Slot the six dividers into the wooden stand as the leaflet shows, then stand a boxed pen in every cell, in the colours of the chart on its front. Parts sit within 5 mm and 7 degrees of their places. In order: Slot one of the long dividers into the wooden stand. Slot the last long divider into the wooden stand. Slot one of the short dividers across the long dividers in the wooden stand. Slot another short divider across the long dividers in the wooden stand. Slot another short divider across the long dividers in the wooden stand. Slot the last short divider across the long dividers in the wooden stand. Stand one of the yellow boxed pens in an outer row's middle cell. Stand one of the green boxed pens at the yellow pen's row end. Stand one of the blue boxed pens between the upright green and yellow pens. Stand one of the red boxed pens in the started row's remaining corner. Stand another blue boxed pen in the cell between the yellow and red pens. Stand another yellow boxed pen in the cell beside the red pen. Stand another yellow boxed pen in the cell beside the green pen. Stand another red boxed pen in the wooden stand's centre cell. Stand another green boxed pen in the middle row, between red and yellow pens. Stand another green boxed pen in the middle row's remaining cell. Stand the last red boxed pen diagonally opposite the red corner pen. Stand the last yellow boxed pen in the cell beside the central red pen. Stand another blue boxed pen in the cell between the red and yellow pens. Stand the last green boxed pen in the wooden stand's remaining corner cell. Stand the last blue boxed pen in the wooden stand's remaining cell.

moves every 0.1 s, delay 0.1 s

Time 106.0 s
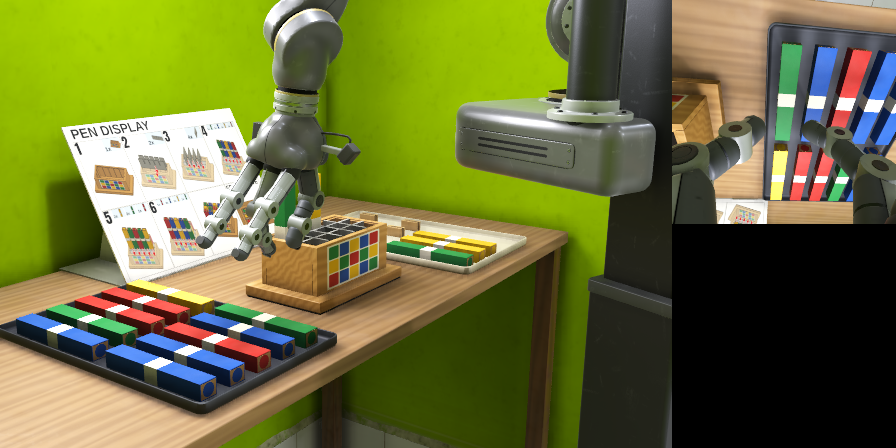C514 R481573518488599503444496417034t500470676i530624657m500528678r470624658e535418540

R503527463e470515472
R503525468e474514468
R502523476501500501500e479513470
R501518485e485511476
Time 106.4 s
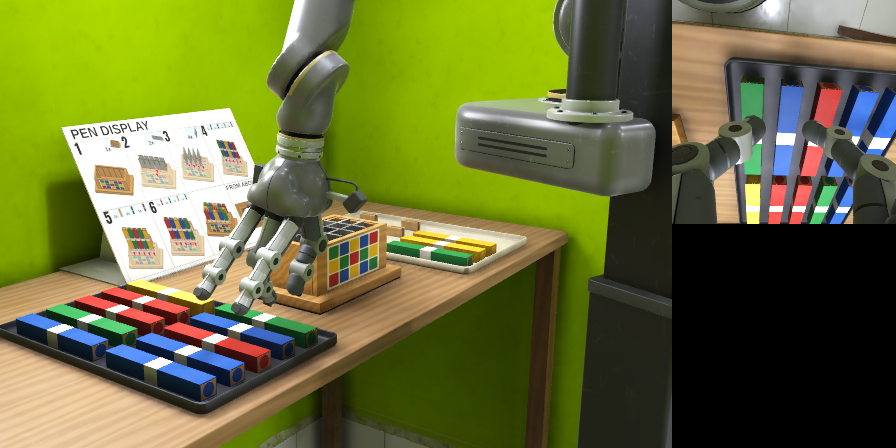C514 R482585503487599504445496417034t500470676i530624657m500528678r470624658e522425529

R501512491e491506482
R500505496e496502490
hold
hold
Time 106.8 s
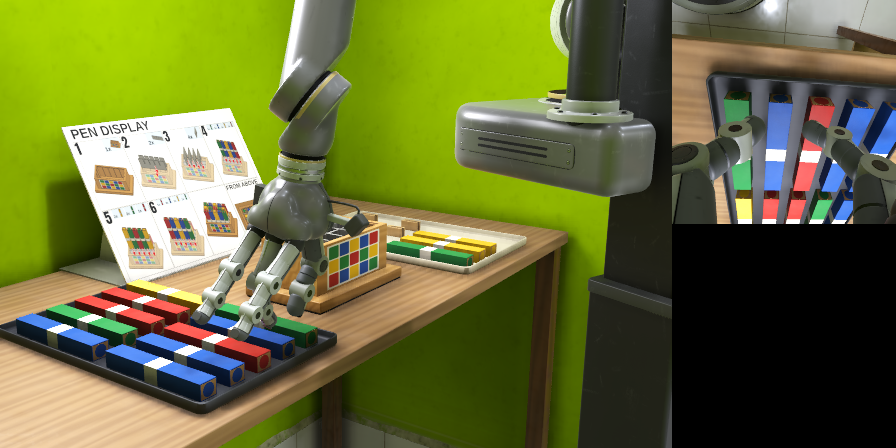C514 R482590499486599504445496417034t500470676i530624657m500528678r470624658e517429521

hold
hold
R501509500t500503499m500498500
R501518500t500506498i500497503m500493498r500499501
R500517500500501500500t500503499i500501500m500498499r500500499
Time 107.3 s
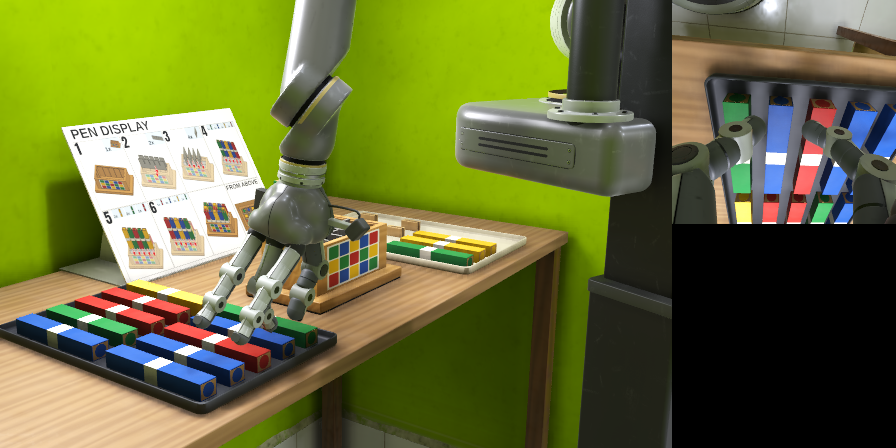C514 R482593500486599504445496417032t500471676i530624657m500527678r470624658e516430520

R500511501t500499500m500501500r500501499
R503505505
R505501509m500501501r500504496
Rr500503497
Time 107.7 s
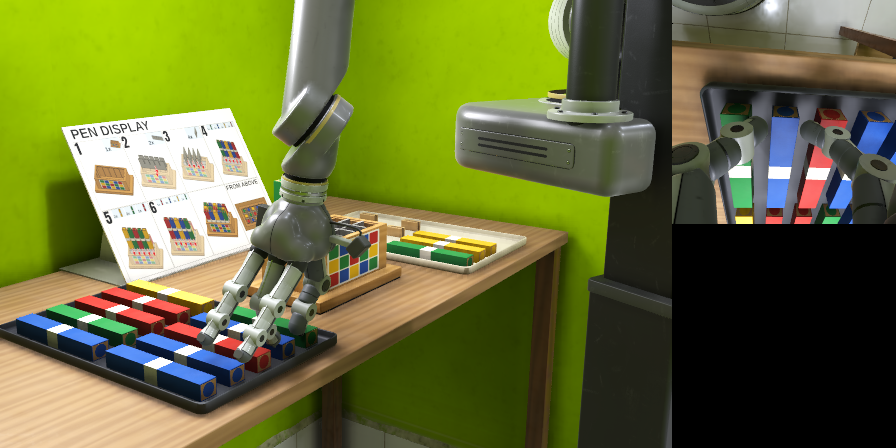C514 R483597501486599504444496417030t500472675i530624658m500526677r470622659e512434517

R501501501r500503497
R500506498r500504496
R499510497
R499509498
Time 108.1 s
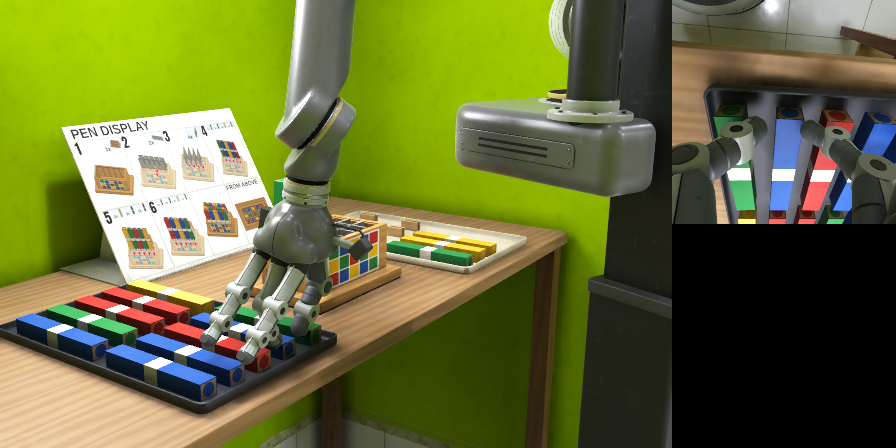C514 R483599501486599504444496417031t500472675i530623658m500526678r470622659e512434518

R500505499
R500501500
hold
hold
Rt500504500m500495500r500503498
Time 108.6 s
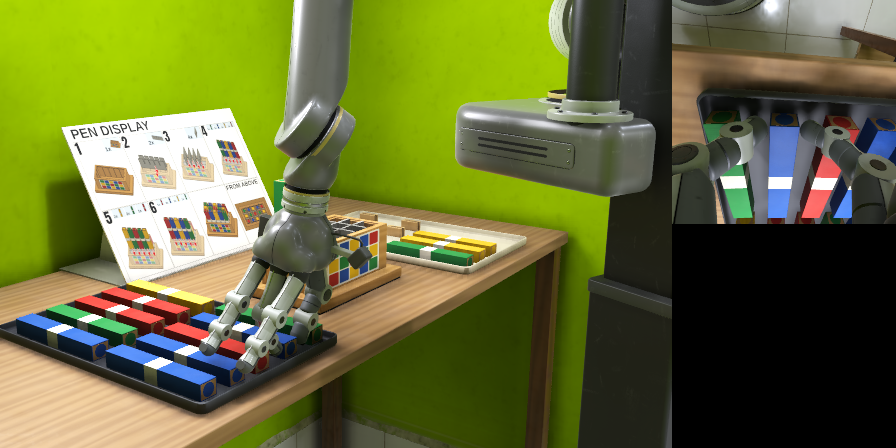C514 R483601501486599504444496417031t500472675i530623658m500526678r470622659e510437518

hold
Rt500504500
Rt500501500i500501499m500498499r500501499
Rt500502499i500498502m500494498r500495504
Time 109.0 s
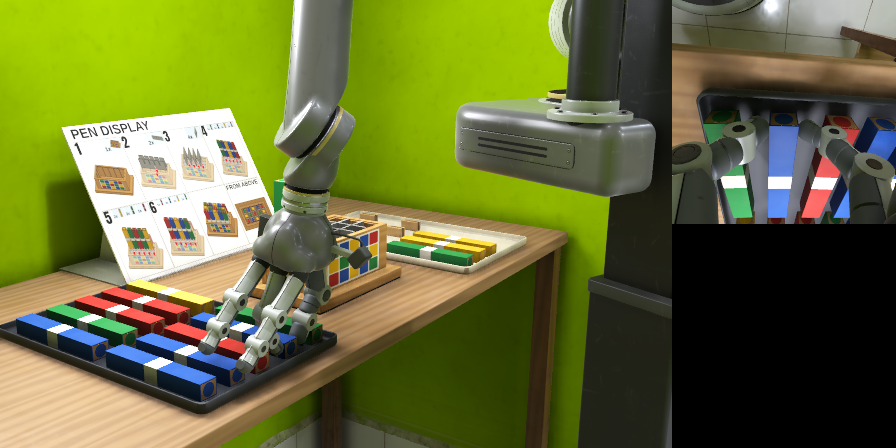C514 R483601501486599504444496417025t500474676i530623658m500523678r470624657e510437518

Ri500495504r500493506
R498490501t500504499i500494505m500494498r500492506e506492502
R496473503i500495504r500492506e518481514
R494461505i500498501r500492506e527474524
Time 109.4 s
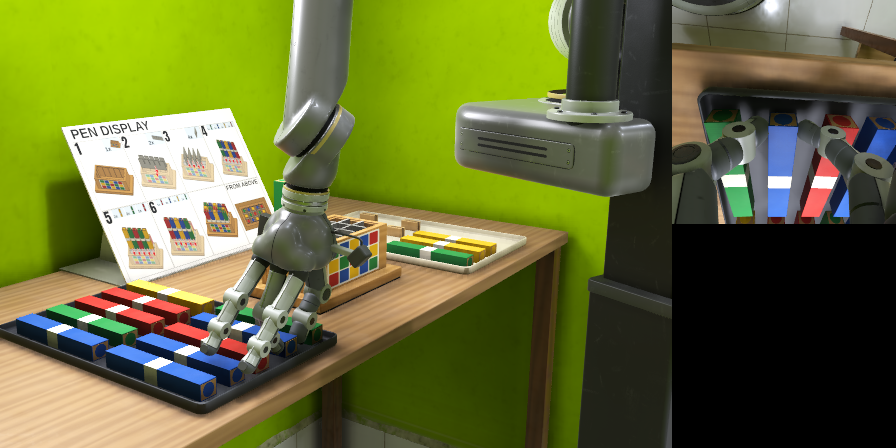C514 R482599501486599504444496417024t500474676i530617664m500522678r470618662e511435519

R491457508r500493505e530475528
R486457510i500501499r500493505e530478530
R478459515e526484532
R472462520e521491531
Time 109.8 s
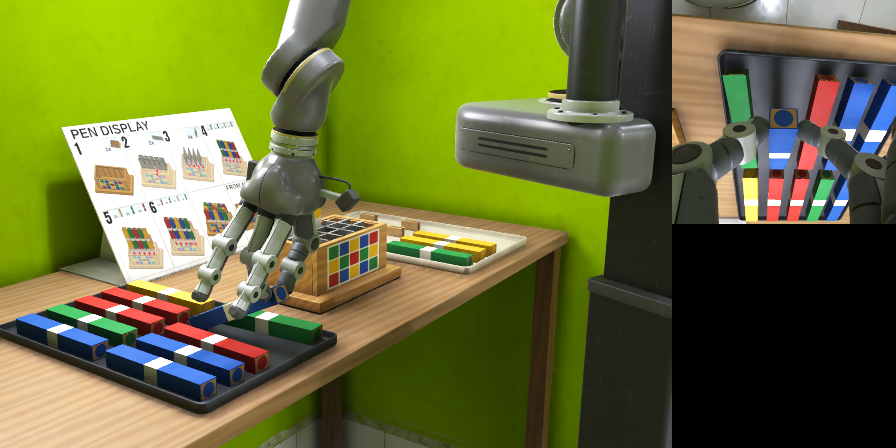C514 R478581504486599504444495417024t500474676i530610669m500522678r470609669e524424530

R468465523500500500500e517496528
R471467525e516496524
R488465528499500499500e524490520
R506462531498501498500e535484516
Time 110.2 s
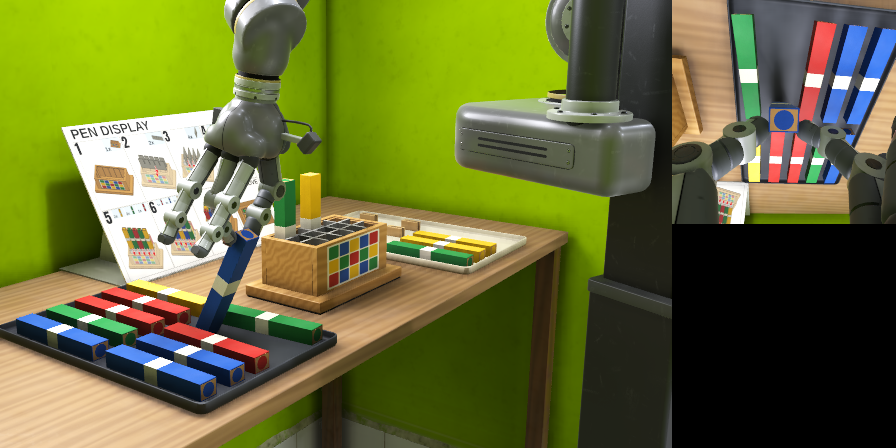C514 R466564514486599504444495417024t500474676i530610669m500522678r470606671e532421542

R517462533499501497500e541482511
R522465533499501497500
R523468533498502497500
R525470535498502497500
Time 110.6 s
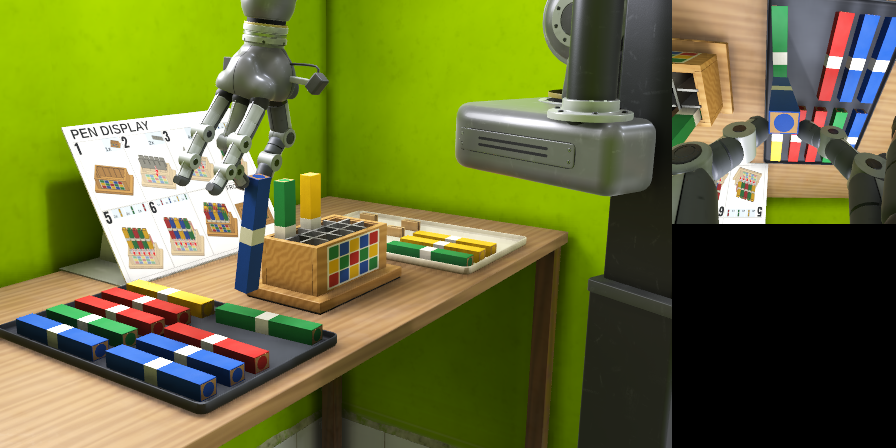C514 R470550526489599502444495418024t500474676i530610669m500522678r470606671e550413547

R527475539499501497500
R529482541499501497500
R530491543
R529497544
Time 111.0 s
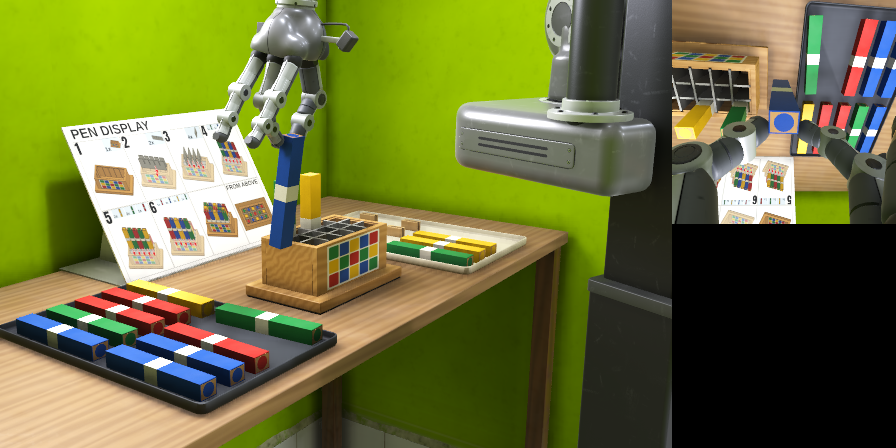C514 R483537544492600500442495419024t500474676i530610669m500522678r470606671e567407544

R523500545
R514502542
R498502534
R487501525
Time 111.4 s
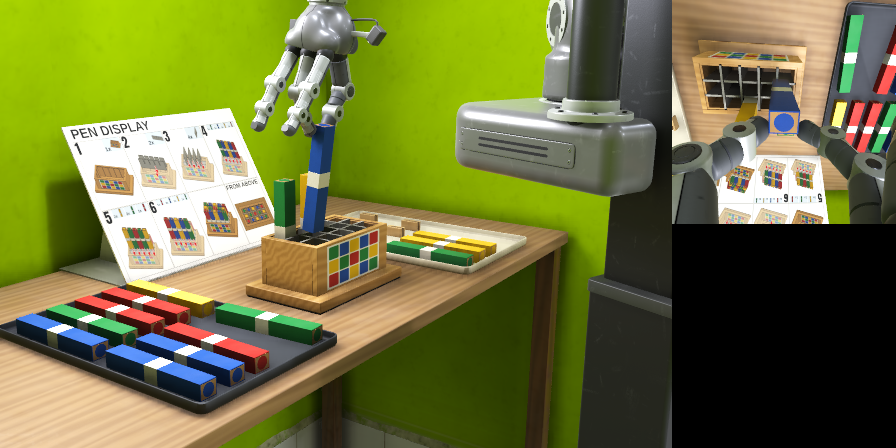C514 R492536561492600499442495419024t500474676i530610669m500522678r470606671e574406545

R487501515
R492500508
R496499503
R498500502
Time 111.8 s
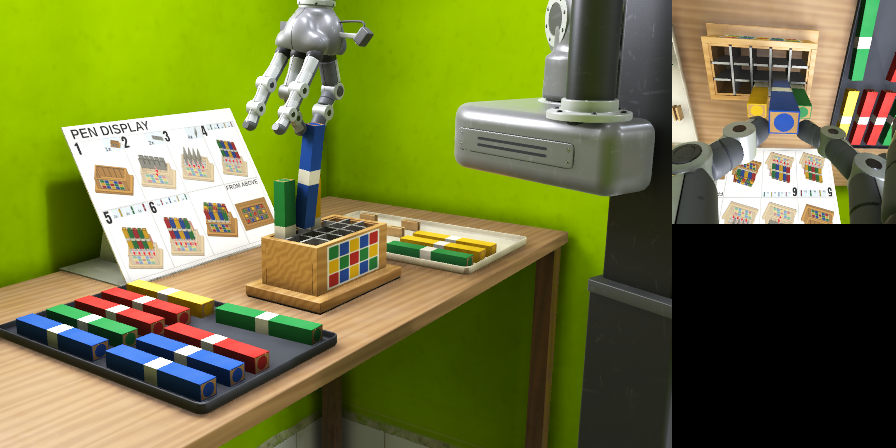C514 R488537571493600499442495419024t500474676i530610669m500522678r470606671e571410553

R499500501
hold
hold
hold
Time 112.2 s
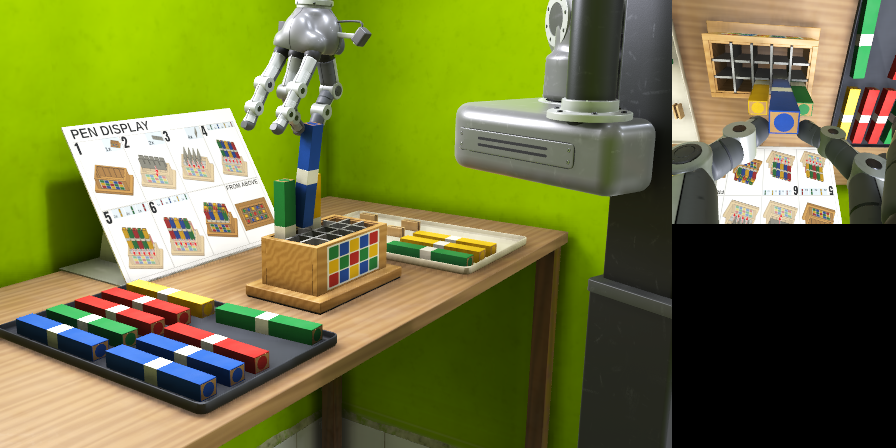C514 R487537572493600499441495419024t500474676i530610669m500522678r470606671e571410553

hold
R497501502
R495502504
R494503504
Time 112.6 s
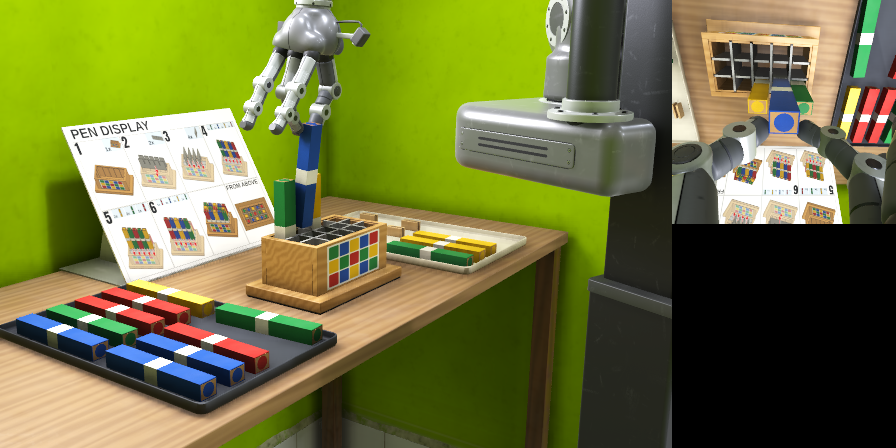C514 R487537572493600500441495419024t500474676i530610669m500522678r470606671e570410554

R496503503
R497502502
R499502501
R504505498
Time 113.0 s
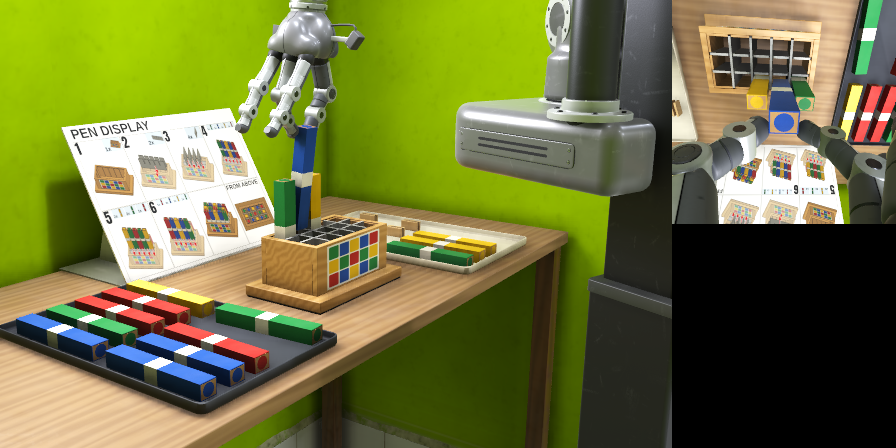C514 R485538573493600499441495419024t500474676i530610669m500522678r470606671e568412556

R507508495
R504507497
R498505501
R497503502
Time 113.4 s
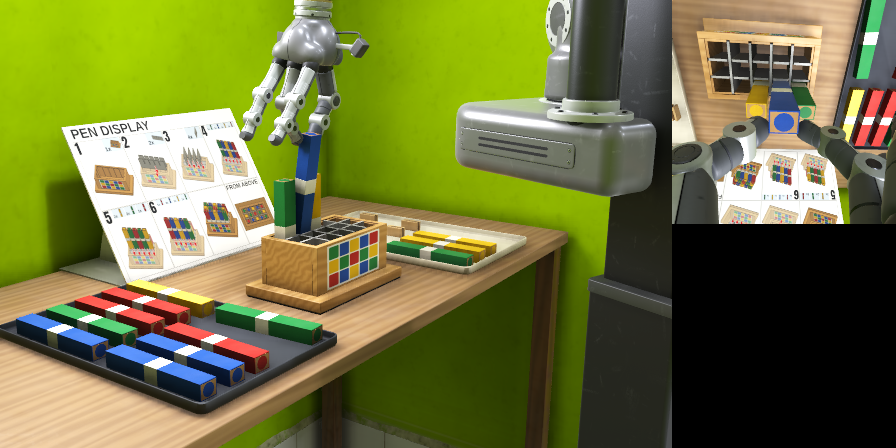C514 R486541572493600500442495419024t500474676i530610669m500522678r470606671e568412557

R499501501
hold
hold
R494509505
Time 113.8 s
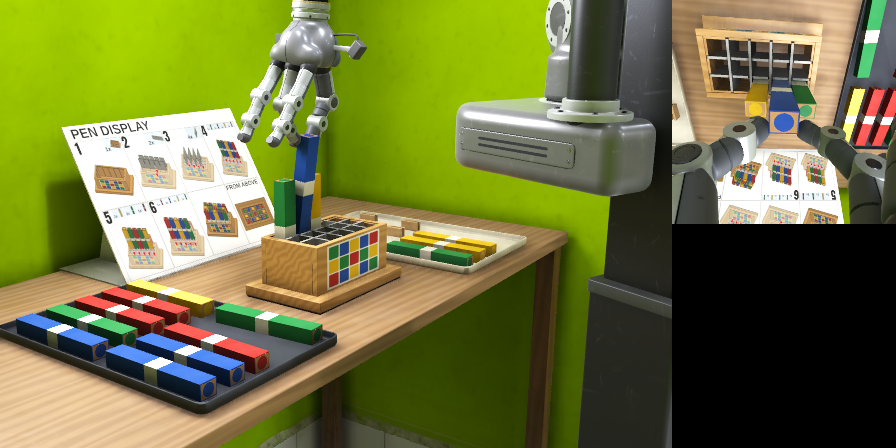C514 R486542573493600500442495419024t500474676i530610669m500522678r470606671e568412558

R490519508i500504497m500496499
R490523507
R493521504
R497516501
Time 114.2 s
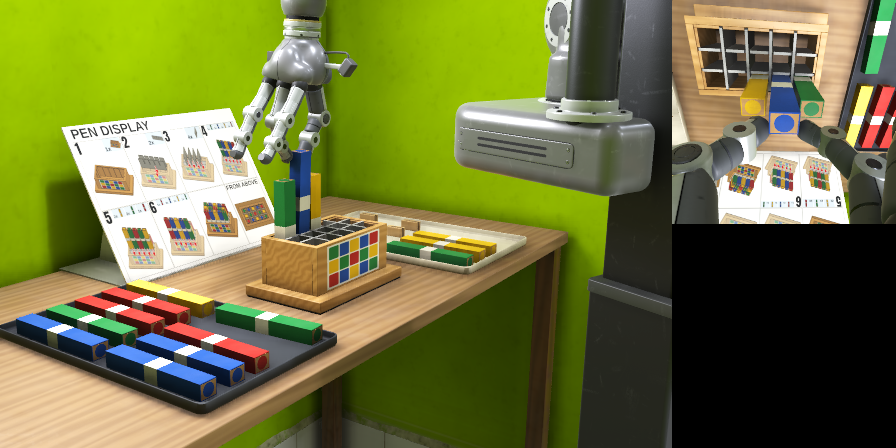C514 R482550575493600499441495419024t500475676i530610669m500522678r470606671e563417563

R499511501
hold
R501501499
hold
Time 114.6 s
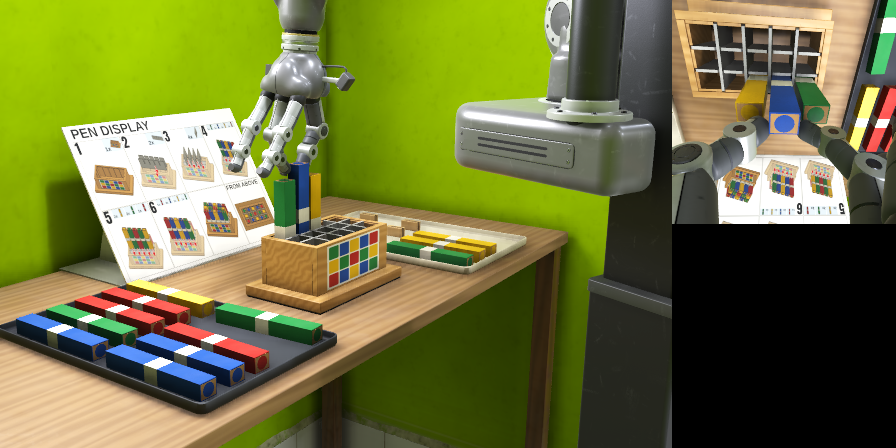C514 R482554576493600500441496419024t500475676i530610669m500522678r470606671e560419566

hold
Rt500503499i500503498m500496499
Rt500501500i500501499m500499500
Rt500499500i500500499m500501500
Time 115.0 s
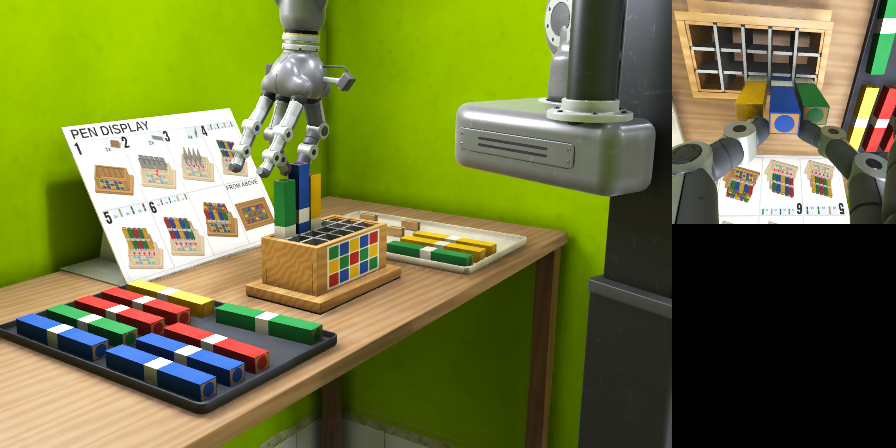C514 R482554575493600500441496419024t500475676i530611669m500522678r470606671e560419566

Rt500498500i500499501m500502500
Rt500496500m500503500
hold
Rt500498500i500504497m500503500r500506496
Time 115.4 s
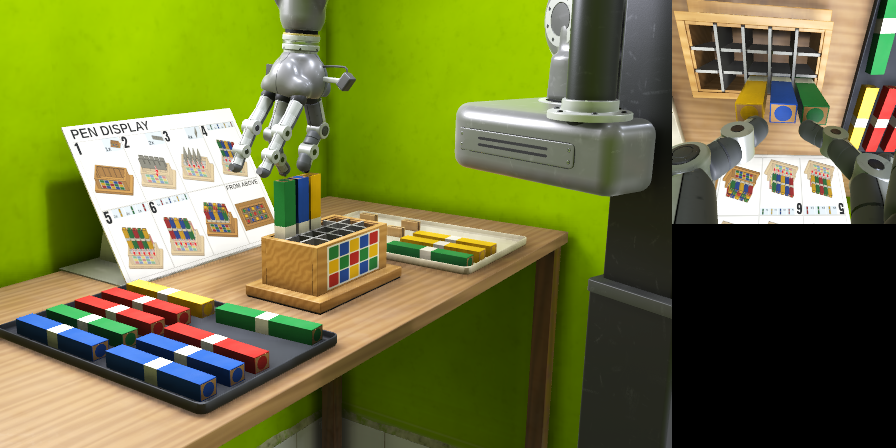C514 R482554575493600500441496419030t500472676i530610669m500525678r470606671e560419566

Ri500509493r500512492
R500498501i500510492r500514490
R500487501i500509492r500511491e508496498
R500478497i500506494
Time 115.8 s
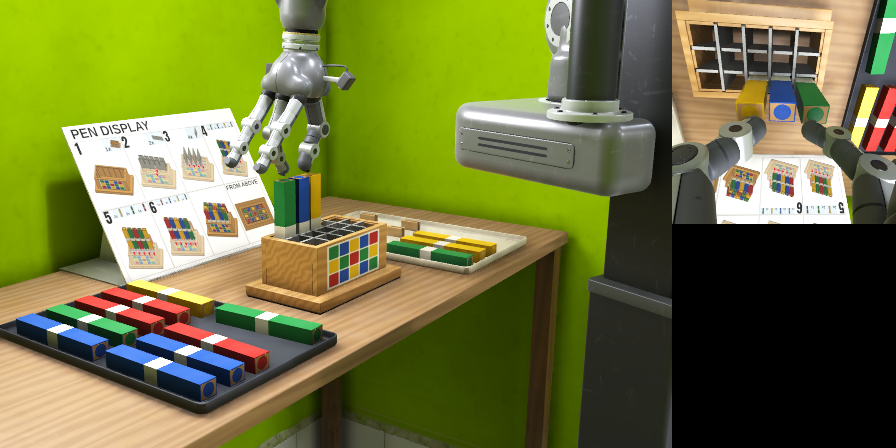C514 R482553576493600500441496419033t500471676i530619662m500527678r470619662e560419566

R499486482500500501500i500505496r500505496
R497500466500499501500
R496509456501499500500
R496512452501499501500
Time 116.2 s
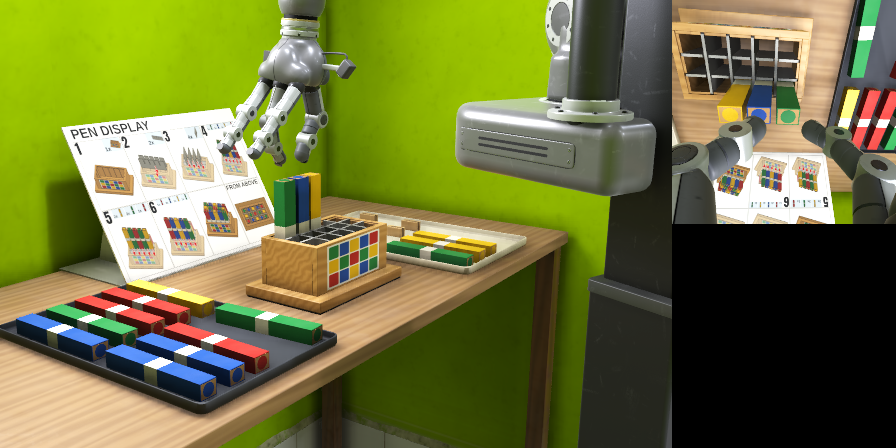C514 R481549566492600500442495419033t500471676i530625657m500527678r470624658e562415561

R496514451
R497516453500499501500
R497520454500498501500
R496522455501498502500
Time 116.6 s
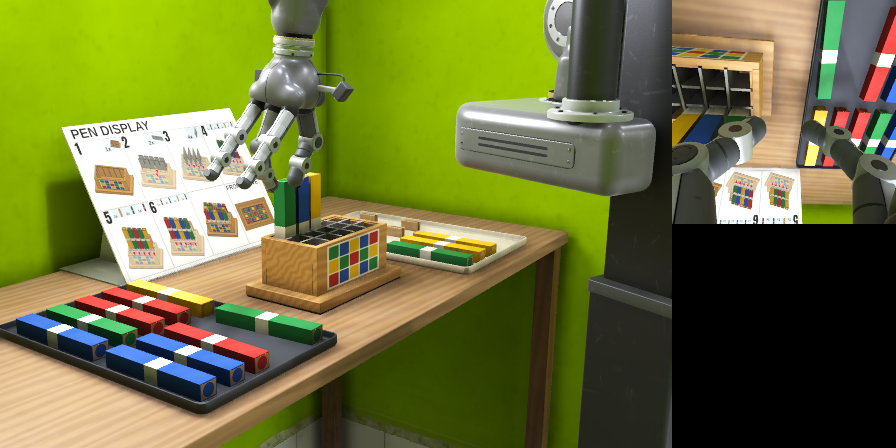C514 R479556544491600501443496418033t500471676i530625657m500527678r470625657e554415554

R497523455
R497524456500499501500
R497524456500498501500
R496524456500498502500
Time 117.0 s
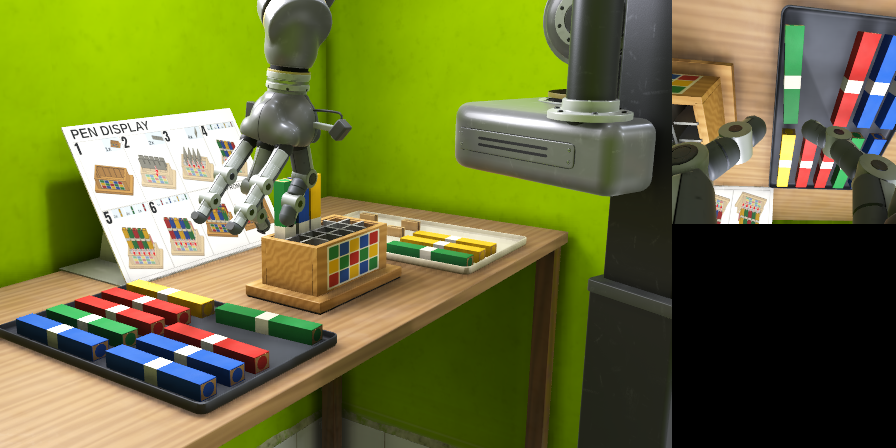C514 R478565527489599502445496417033t500471676i530625657m500527678r470625657e541417547

R497524456501499502500
R497524456
R496524457500499502500e471515469
R497524460500498502500
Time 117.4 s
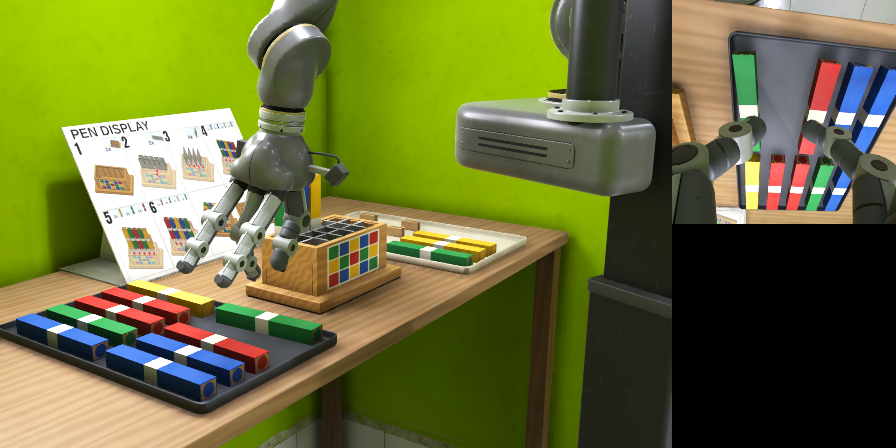C514 R476578505488599503446496416033t500471676i530625657m500527678r470625657e526423534

R498523466
R499521474
R499516484
R499510491
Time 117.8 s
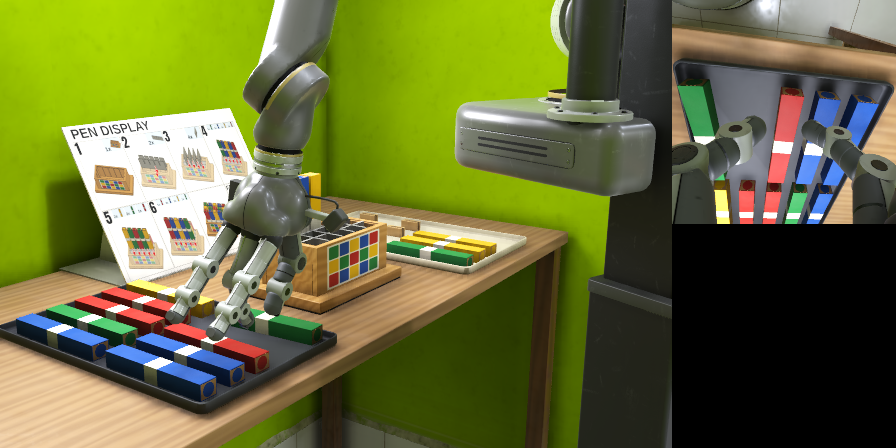C514 R475587492486599503447496415033t500471676i530625657m500527678r470625657e516430521

R500505496
hold
hold
hold
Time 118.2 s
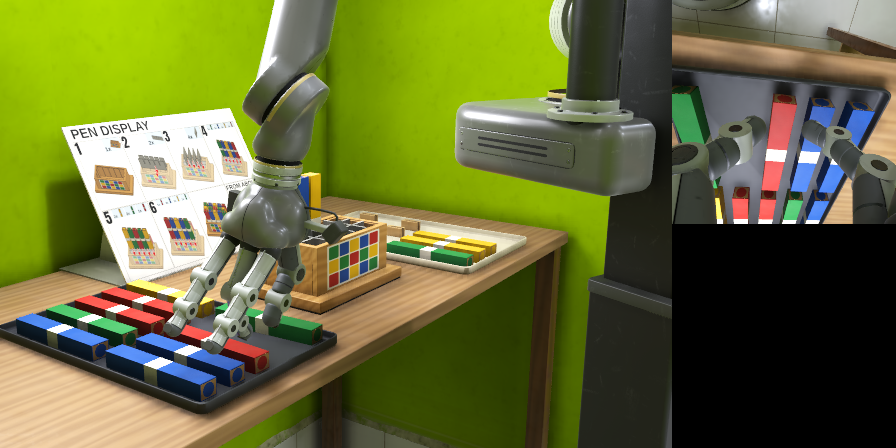C514 R475590490486599503447495415033t500471676i530625657m500527678r470625657e514432518

hold
R500510500t500501500m500498500
R500519500m500499500
R500518500m500499500
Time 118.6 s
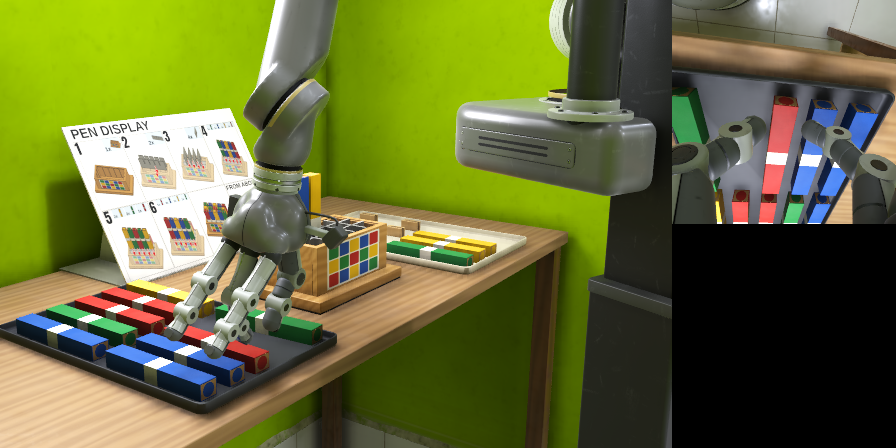C514 R475593490486599503448495415032t500471676i530625657m500527678r470625657e513433517

R500512501
R505505508
R509500513
hold
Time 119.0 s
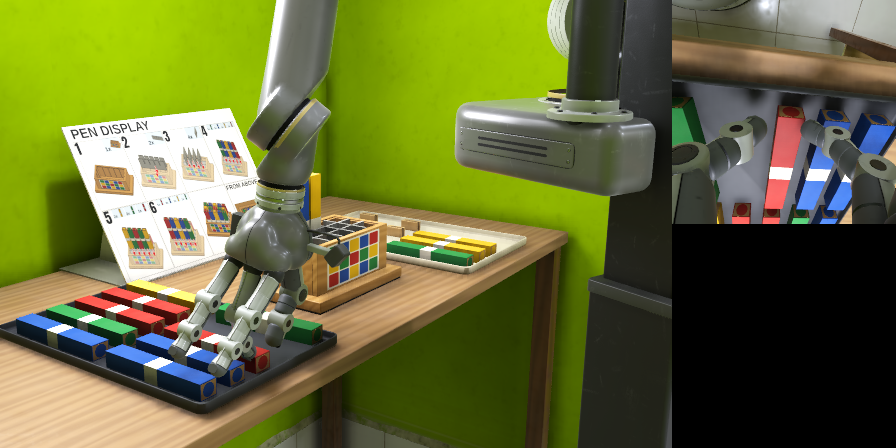C514 R476597492486599503447495415032t500472676i530625657m500526678r470625657e510436514

R501501501
R499506498
R499509498
R500507499
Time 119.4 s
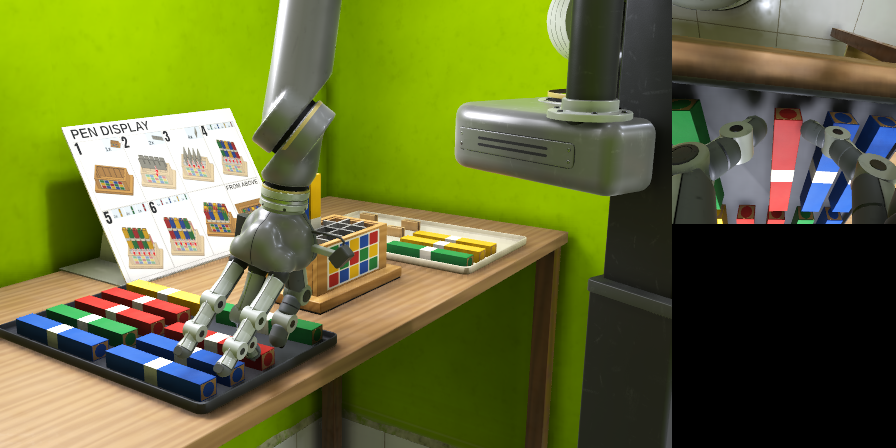C514 R477599493486599503448495415032t500472676i530625657m500526678r470625657e510436513

R500504499
hold
hold
hold
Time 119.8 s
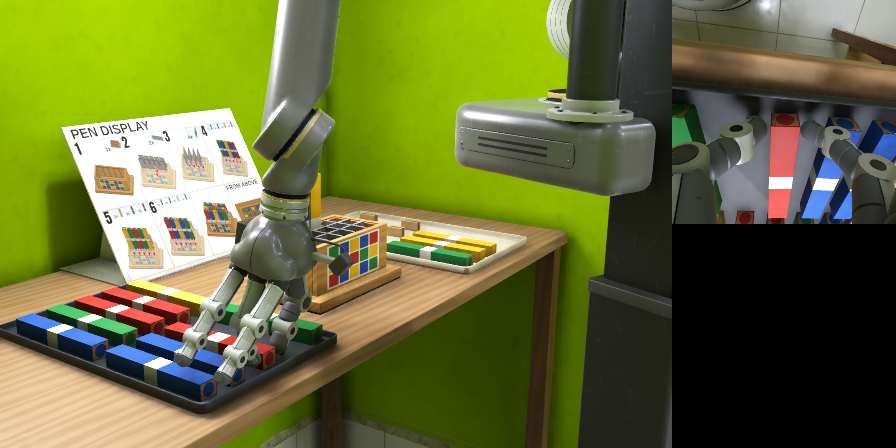C514 R477601492486599503448495415031t500472676i530625657m500526678r470625657e509438512

Rt500505500m500495500
hold
Rt500502500m500499500
R500500500t500502499i500499501m500495498r500497502
Rt500503499i500495504m500494498r500494505
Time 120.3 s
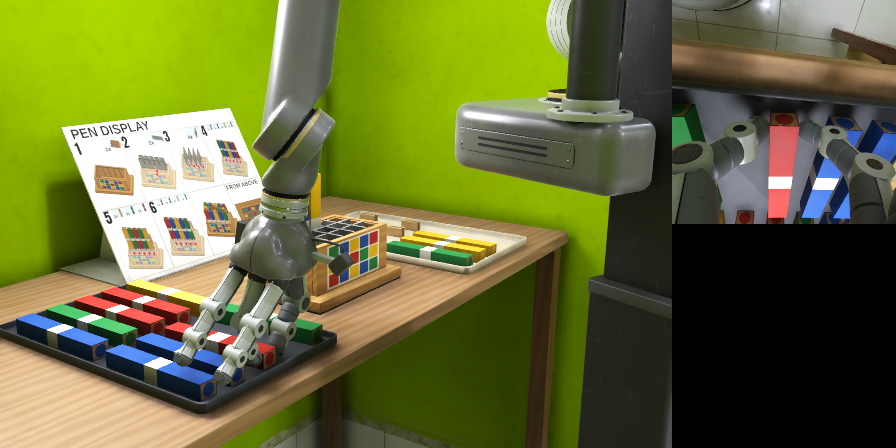C514 R477601492486599503448495415026t500475676i530625657m500524679r470625657e509438512

Rt500504499i500493506m500493498r500493506
R498489501i500493506r500492506
R496470503i500492506r500492506
R492456506i500495504r500492506
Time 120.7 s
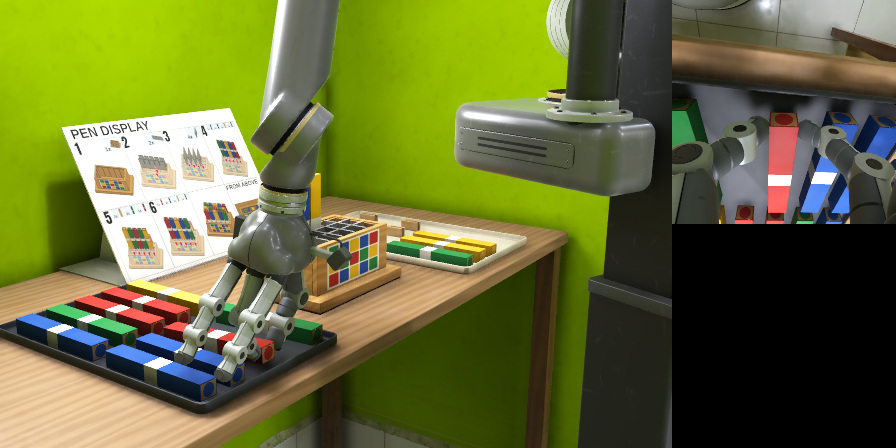C514 R476597493486599503448495415024t500475676i530617663m500522678r470615664e510437513

R488451509r500492505
R480452513i500498502
R472457518i500499500
R468461522
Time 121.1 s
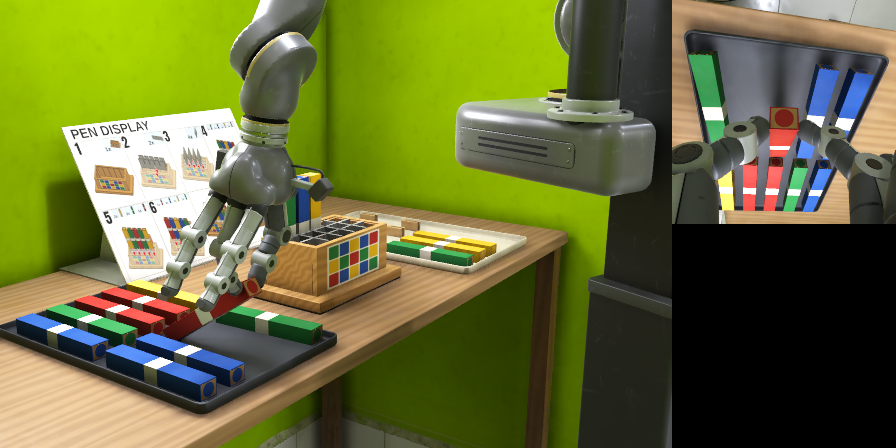C514 R469576497485599503448495415024t500475676i530613667m500522678r470606670e521426527

R467464525i500502498r500499501
R479464528
R500464532500501499500
R517466537500502498500
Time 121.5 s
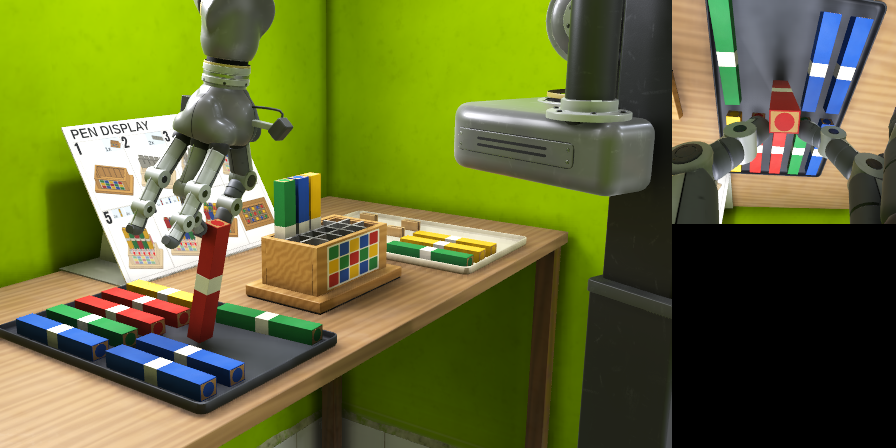C514 R458560509486599503448495415024t500475676i530608670m500522678r470606671e529422538

R524471541499502498500
R526475543499502498500
R527476544499503498500
R527477544499503497500
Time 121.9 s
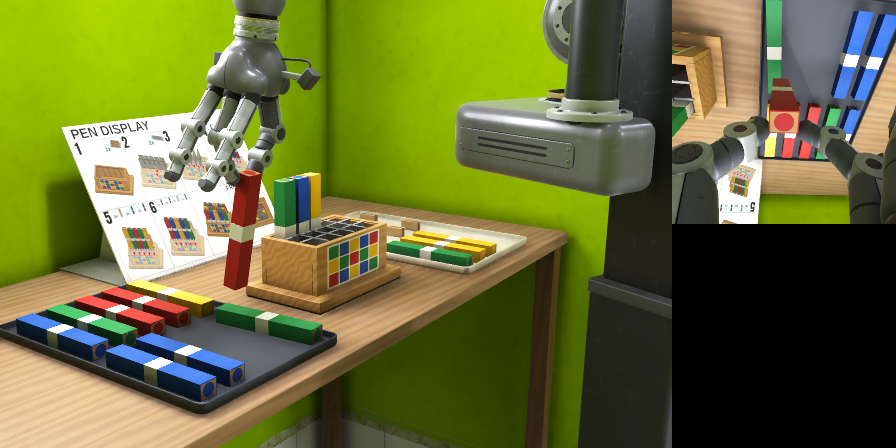C514 R468547527488599502445495417024t500475676i530608670m500522678r470605671e546413544

R527479544499502497500e535490504
R528482545499502497500
R530486546499502498500
R531491546
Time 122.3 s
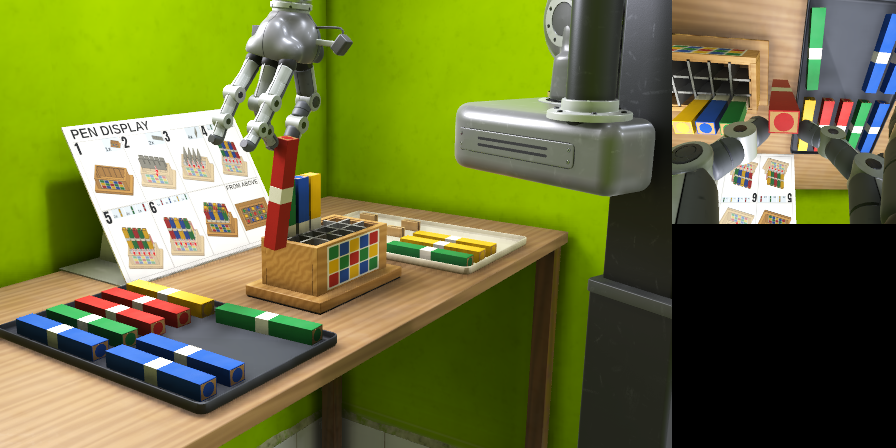C514 R481538546491600500442495418023t500475676i530608670m500522678r470605671e563408544

R532495546
R532498546
R532500546
R532501545
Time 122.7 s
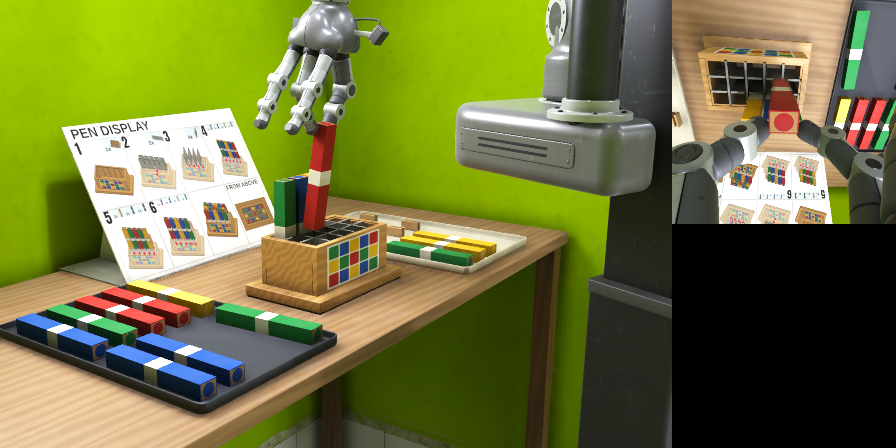C514 R495536567491600500442494419023t500475676i530608670m500522678r470605671e573405542

R531501545
R522501542
R509502537
R498501528
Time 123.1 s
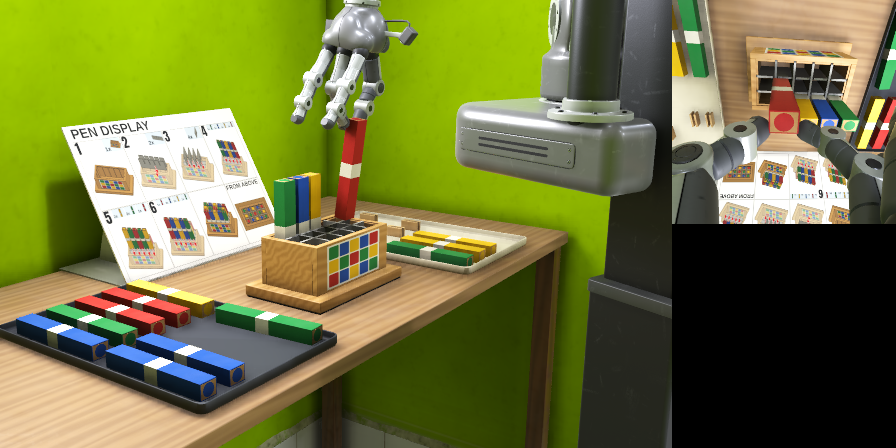C514 R506536586491600499442494419024t500475676i530608670m500522678r470605671e579406546

R493501517
R493500508
R496500503
R498500502
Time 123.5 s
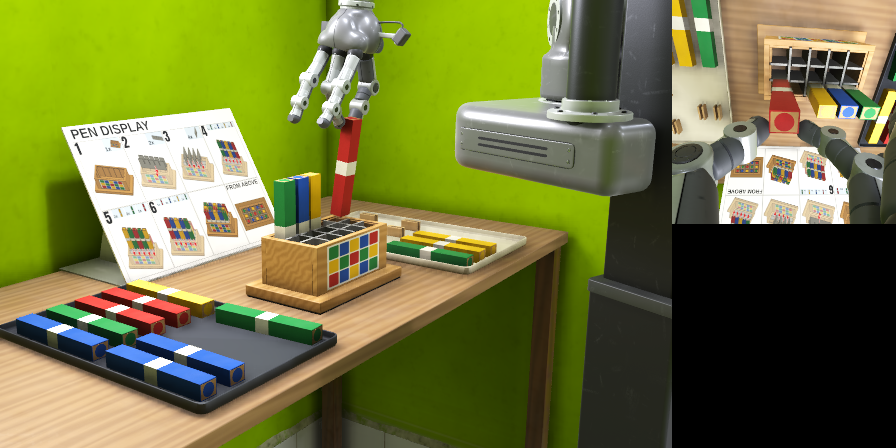C514 R503537593492600500442495419024t500475676i530608670m500522678r470605671e578409553

hold
hold
hold
hold
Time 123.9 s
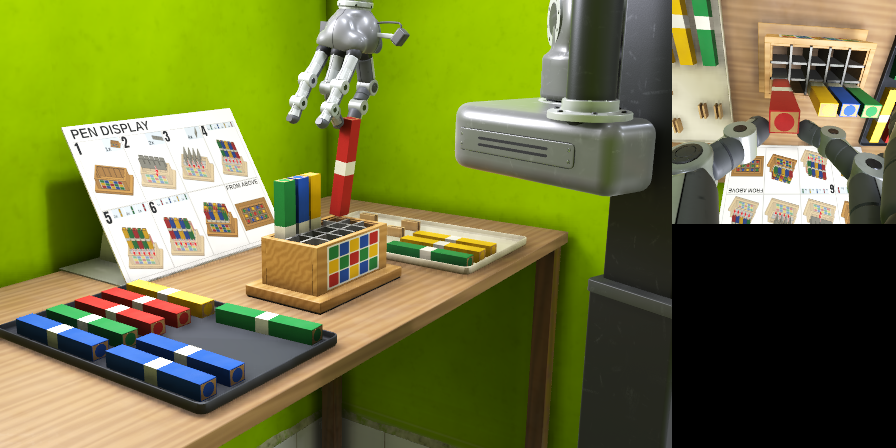C514 R503537593492600500442495419024t500475676i530608670m500522678r470605671e578409554

hold
R498501502
R495502504
R495502504
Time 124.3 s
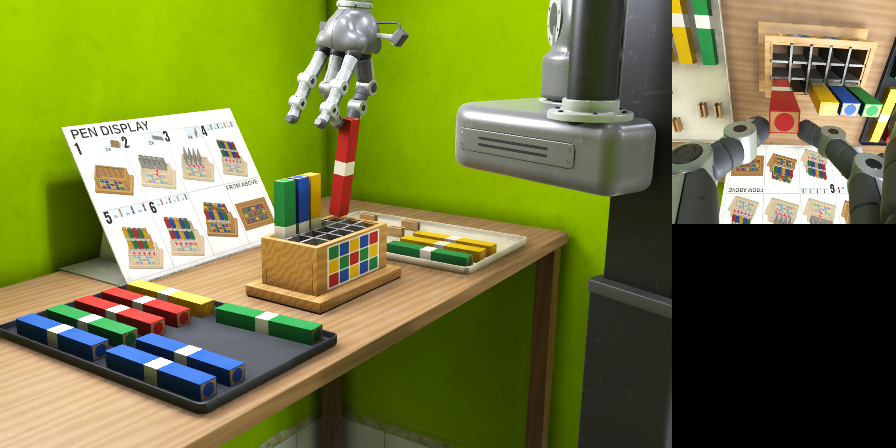C514 R502537594492600500442495419024t500475676i530608670m500522678r470605671e578409554

R496502503
R497501502m500496499
R499502501
R504506498
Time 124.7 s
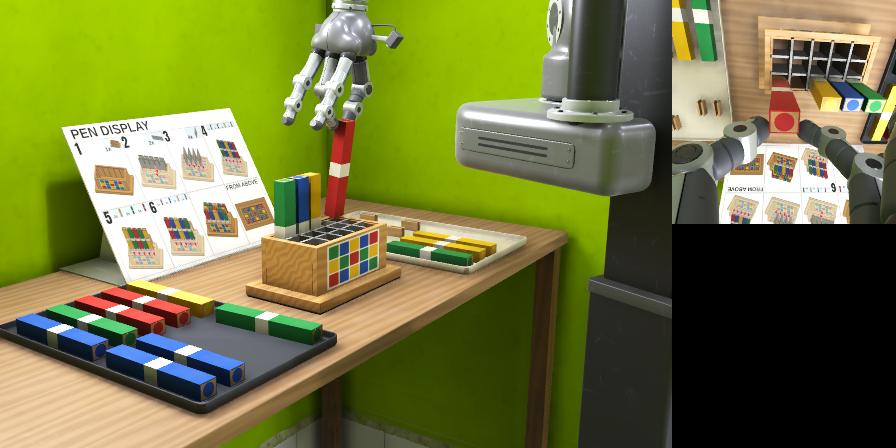C514 R501538595492600500442495419024t500475676i530608670m500522678r470605671e577410557

R508508495
R504507497
R498505501
hold
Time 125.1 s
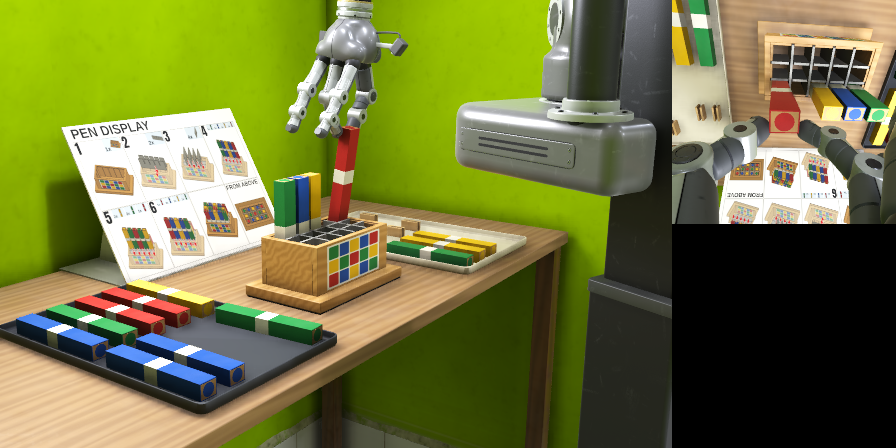C514 R502541594492600500442495419024t500475676i530608670m500522678r470605671e577410557

R499501501
hold
Rt500505499m500495499
R499502501
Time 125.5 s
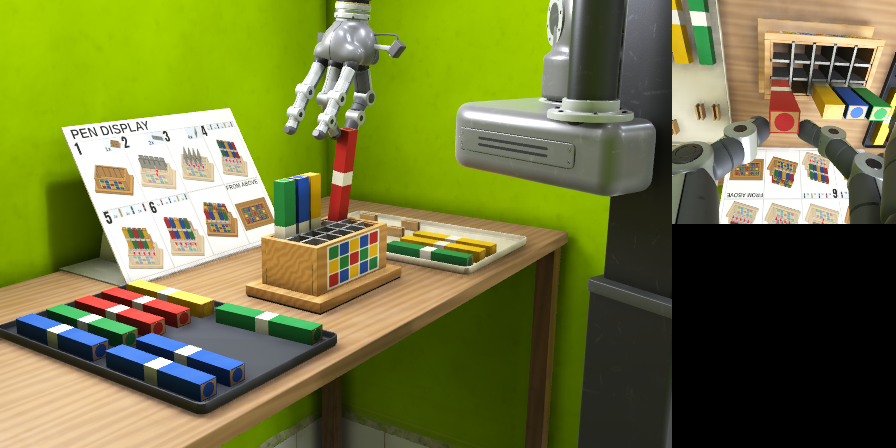C514 R502541594492600500442495419024t500475676i530608670m500522678r470605671e576411558

R494513504
R489525507
R489532507
R492532505
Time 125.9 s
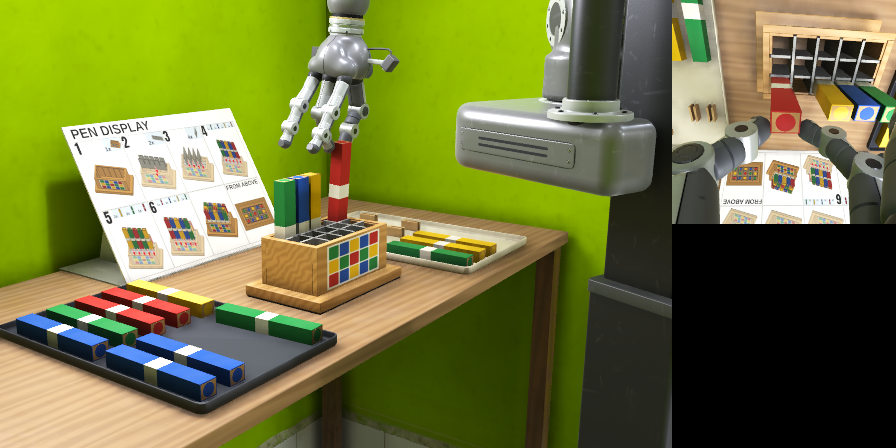C514 R499549596492600500442495419024t500476676i530608670m500523679r470605671e573415564

R497525502
R499516500m500493498
R500508499
hold
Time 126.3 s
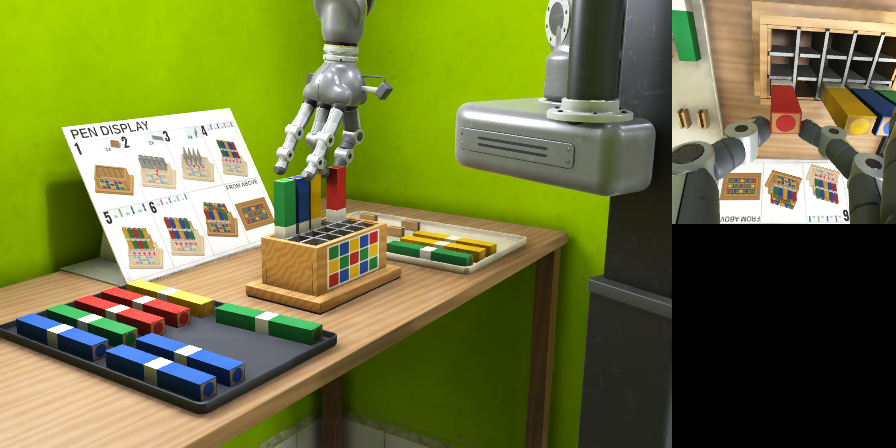C514 R497559597492600500442495419024t500476676i530608670m500523679r470605671e568420571

hold
hold
Rt500503499i500505497m500495499
Rt500501500i500502499m500498500
Rt500499500i500499500m500501500
